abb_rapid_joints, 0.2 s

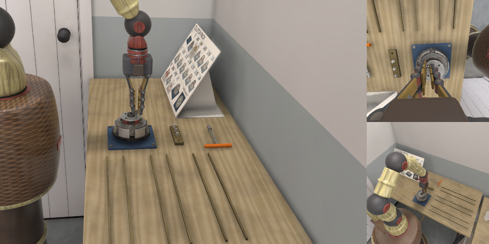R joints -6 -6 53 102 0 32 91, 451 44 948, 0 0 -100, -100 -10 0, 8. Torso joints 279. Base. Camera 469 -1273 1544, 10 89 -44, 100 -8 6
MoveAbsJ [-6.0,-6.3,52.8,101.6,-0.4,31.7,90.7], vmax, fine, tool0;
g_MoveTo 8.0;
Set_torso [278.7];
Set_base [0.0,0.0,0.0];

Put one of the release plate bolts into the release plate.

MoveAbsJ [-6.0,-6.1,52.9,101.6,-0.4,31.5,90.7], vmax, fine, tool0;
g_MoveTo 0.0;
Set_base [0.1,-0.1,0.0];
